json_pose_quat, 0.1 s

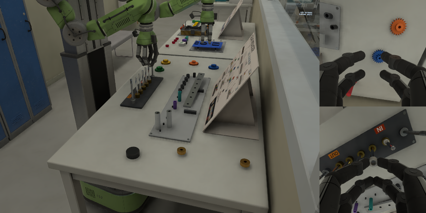R 273 -38 132, 0 0 -100, 28 96 0, 9, tips 18 -11 147, 18 14 147, -18 7 146, -18 -5 146. L 435 307 171, 0 0 -100, -34 94 0, 25, tips 18 21 146, 18 -21 147, -18 -21 147, -18 21 147. Base. Camera 848 -1028 544, -41 77 -49, 89 45 -3
{"right": {"position": [0.273, -0.038, 0.132], "rotation": [0.000, -0.141, -0.990, 0.001], "gripper": 0.009, "thumb": [0.018, -0.011, 0.147], "index": [0.018, 0.014, 0.147], "middle": [-0.018, 0.007, 0.146], "ring": [-0.018, -0.005, 0.146]}, "left": {"position": [0.435, 0.307, 0.171], "rotation": [0.002, -0.171, 0.985, -0.001], "gripper": 0.025, "thumb": [0.018, 0.021, 0.146], "index": [0.018, -0.021, 0.147], "middle": [-0.018, -0.021, 0.147], "ring": [-0.018, 0.021, 0.147]}, "base": [0.000, 0.000, 0.000]}

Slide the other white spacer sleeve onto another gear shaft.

{"right": {"position": [0.273, -0.038, 0.131], "gripper": 0.000, "thumb": [0.018, -0.002, 0.142], "index": [0.018, -0.001, 0.140], "middle": [-0.018, -0.005, 0.141], "ring": [-0.018, 0.007, 0.140]}}
